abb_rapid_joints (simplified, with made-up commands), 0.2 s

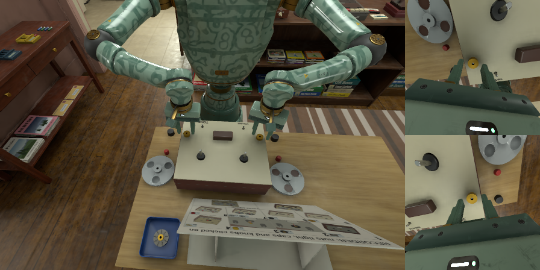R joints 83 32 -92 102 106 -100 102, 457 -123 130, 1 0 -100, 0 -100 0, 41. L joints 79 37 -87 105 105 -103 78, 455 151 131, 2 0 -100, -38 -93 0, 40. Torso joints 331. Base. Camera 877 -10 671, -59 -7 -80, -9 100 -3
T_ROB_R: MoveAbsJ [82.6,32.3,-91.7,102.5,106.1,-100.4,101.9], v10, fine, tool0;
T_ROB_R: g_MoveTo 40.5;
T_ROB_L: MoveAbsJ [79.1,37.2,-87.3,105.1,105.2,-102.9,78.2], v10, fine, tool0;
T_ROB_L: g_MoveTo 40.4;
Set_torso [330.7];
Set_base [0.0,0.0,0.0];

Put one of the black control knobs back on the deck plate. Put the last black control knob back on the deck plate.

T_ROB_R: MoveAbsJ [83.6,36.6,-92.0,107.9,107.1,-101.0,103.4], v150, fine, tool0;
T_ROB_R: g_MoveTo 43.8;
T_ROB_L: MoveAbsJ [80.1,41.7,-87.8,110.4,106.3,-103.2,82.5], v150, fine, tool0;
T_ROB_L: g_MoveTo 47.5;
Set_base [0.0,0.1,0.0];
